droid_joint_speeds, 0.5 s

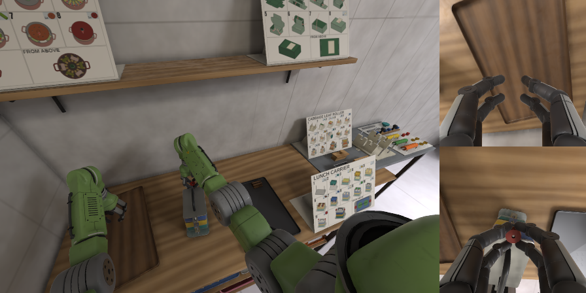R joints -14 34 42 20 140 119 -122, 640 -62 1021, 0 0 -100, 9 -100 0, 3, tips 18 -8 147, 18 11 147, -18 12 147, -18 -10 147. L joints 10 18 42 46 131 133 21, 593 290 999, -1 0 -100, 16 99 0, 27, tips 18 21 147, 18 -21 147, -18 -22 147, -18 22 147. Torso joints 835. Base. Camera 116 -27 1691, 72 -25 -65, -32 -95 0

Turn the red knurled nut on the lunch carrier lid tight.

[0.00, 0.00, -0.11, 0.17, -0.06, 0.09, 0.94, 1.00, 0.000, 0.020, -0.010, 0.000, -0.028, -0.013, 0.000, -0.025, -0.013, 0.000, 0.028, -0.014, 0.00, 0.00, 0.00, 0.00, 0.00, 0.00, 0.00, 0.79, 0.000, 0.000, 0.000, 0.000, 0.000, 0.000, 0.000, 0.000, 0.000, 0.000, 0.000, 0.000, 0.000, 0.000, 0.000, 0.000]
